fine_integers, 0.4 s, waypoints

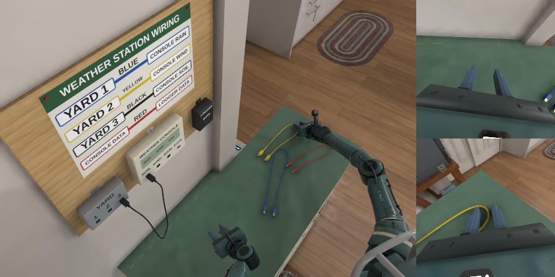R 607 -718 15, 70 -42 -58, -51 -86 1, 25. L 559 7 106, 79 -23 -57, -29 -96 -1, 38. Base. Camera 257 415 1304, 39 -48 -79, -78 -63 -1
60672,-71807,1520,24933,-6835,12901,2541,55881,661,10610,26484,-3982,13826,3771,0,0,0

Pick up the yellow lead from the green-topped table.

60672,-71816,1223,24960,-6827,12803,0,55907,624,10632,26490,-3988,13822,3771,7,2,-2
